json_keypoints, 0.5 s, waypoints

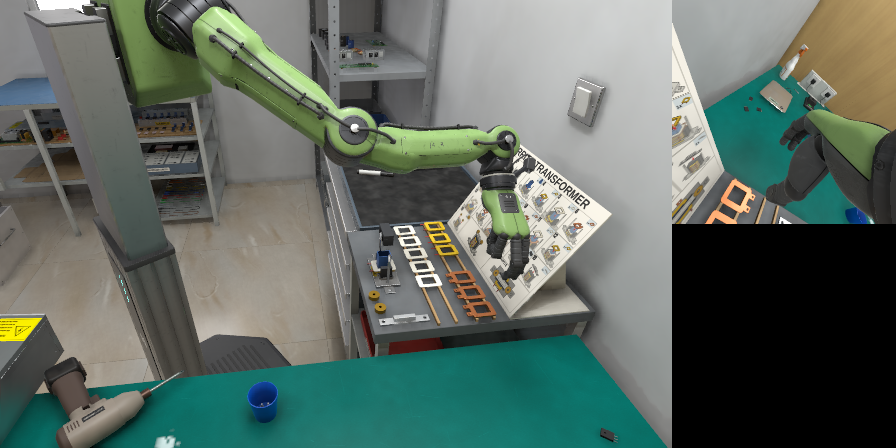R 393 -666 1015, -8 3 -100, -53 -85 2, 64, tips 15 7 124, 24 86 126, 6 86 125, -10 40 66. Base. Camera -263 -962 1519, 53 65 -54, 77 -64 -1
{"arm": {"points": [402.9, -669.1, 1134.6, 415.7, -630.4, 1014.2, 371.3, -701.2, 1015.8], "thumb": [14.9, 7.3, 124.2], "index": [24.2, 86.0, 125.8], "middle": [6.3, 85.9, 125.4], "ring": [-9.9, 40.3, 65.6]}, "base": [0.0, 0.0, 0.000]}

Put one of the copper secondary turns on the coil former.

{"arm": {"points": [405.3, -666.1, 1134.9, 417.9, -628.3, 1014.2, 373.3, -699.0, 1016.4], "thumb": [15.0, 7.9, 124.2], "index": [24.2, 86.9, 125.8], "middle": [6.3, 86.1, 125.4], "ring": [-9.9, 39.6, 64.9]}, "base": [0.1, 0.0, 0.003]}
